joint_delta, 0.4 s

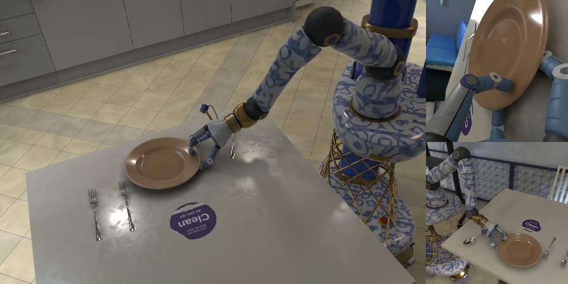R joints 33 48 -28 117 -12 -53 -154, 427 -513 35, 59 -72 -37, -23 28 -93, 60, tips 0 15 127, 42 26 147, -42 26 146. Torso joints 394. Camera 1273 -54 879, -70 -31 -65, -34 94 -7

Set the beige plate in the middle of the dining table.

R494496494524530426487499t500514482i499482498m501482498
